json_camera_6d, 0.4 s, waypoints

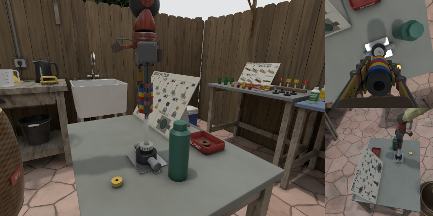R -52 -13 538, -1 96 27, 24 27 -93, 40. Base. Camera 338, 2 -96 -27
{"arm": {"position": [-0.052, -0.013, 0.538], "rotation": [0.971, -0.052, 0.234, 0.239, 0.267, -0.933], "gripper": 0.040}, "base": [0.000, 0.000, 0.000]}

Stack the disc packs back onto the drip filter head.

{"arm": {"position": [-0.051, -0.008, 0.539], "rotation": [0.971, -0.052, 0.234, 0.239, 0.268, -0.933], "gripper": 0.031}, "base": [0.000, 0.000, 0.000]}
